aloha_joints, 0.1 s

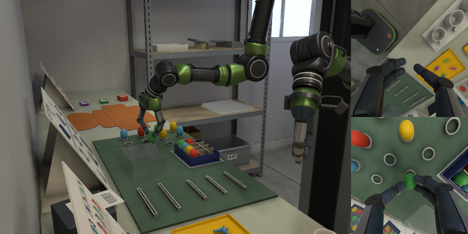R joints 6 3 93 -27 -65 -135, 531 -312 879, 0 0 -100, -70 71 0, 16, tips 0 -17 145, 12 16 146, -12 16 147. L joints 6 -19 131 -21 -78 -148, 379 290 981, 0 0 -100, 77 64 0, 16, tips 0 17 146, 12 -16 146, -12 -16 146. Torso joints 736. Base. Camera 905 803 1266, -38 -88 -27, -92 40 -2
[0.102, -0.335, 2.290, -0.372, -1.362, -2.581, 0.12, 0.000, 0.017, 0.146, 0.012, -0.016, 0.146, -0.012, -0.016, 0.146, 0.100, 0.054, 1.618, -0.471, -1.143, -2.365, 0.13, 0.000, -0.017, 0.145, 0.012, 0.016, 0.146, -0.012, 0.016, 0.147, 0.736, 0.000, 0.000, 0.000]

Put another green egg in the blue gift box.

[0.103, -0.336, 2.291, -0.371, -1.361, -2.582, 0.12, 0.000, 0.017, 0.146, 0.012, -0.016, 0.146, -0.012, -0.016, 0.146, 0.045, 0.001, 1.800, -0.475, -1.283, -2.377, 0.01, 0.000, -0.011, 0.143, 0.012, 0.012, 0.145, -0.012, 0.011, 0.145, 0.736, 0.000, 0.000, 0.000]
